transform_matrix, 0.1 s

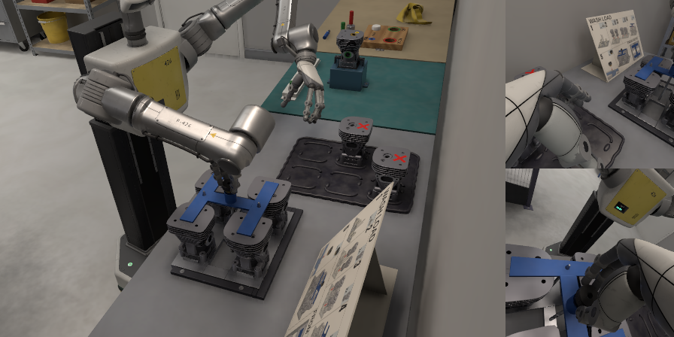R 617 -297 196, 0 -1 -100, -91 41 0, 31, tips 15 27 134, 26 74 135, 6 75 135, -11 71 132. L 591 80 204, -20 -54 -82, -94 35 -1, 104, tips 9 10 133, 24 -110 136, 6 -112 136, -11 -112 132. Base. Camera 1187 -965 885, -48 65 -59, 83 55 -6
right matrix: -0.406 -0.914 0.000 0.617 -0.914 0.406 -0.007 -0.297 0.007 -0.003 -1.000 0.196; gripper: 0.031; thumb: 0.015 0.027 0.134; index: 0.026 0.074 0.135; middle: 0.006 0.075 0.135; ring: -0.011 0.071 0.132
left matrix: -0.289 -0.937 -0.196 0.591 -0.767 0.349 -0.538 0.080 0.573 -0.005 -0.820 0.204; gripper: 0.104; thumb: 0.009 0.010 0.133; index: 0.024 -0.110 0.136; middle: 0.006 -0.112 0.136; ring: -0.011 -0.112 0.132
base: 0.000 0.000 0.000

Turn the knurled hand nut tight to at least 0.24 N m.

right matrix: 0.022 -1.000 0.000 0.617 -1.000 -0.022 0.003 -0.295 -0.003 0.000 -1.000 0.196; thumb: 0.015 0.029 0.134; index: 0.026 0.076 0.135; middle: 0.006 0.077 0.135; ring: -0.011 0.073 0.132
left matrix: -0.288 -0.937 -0.196 0.591 -0.767 0.349 -0.539 0.080 0.573 -0.005 -0.819 0.204; thumb: 0.008 0.011 0.133; index: 0.024 -0.112 0.135; middle: 0.006 -0.111 0.136
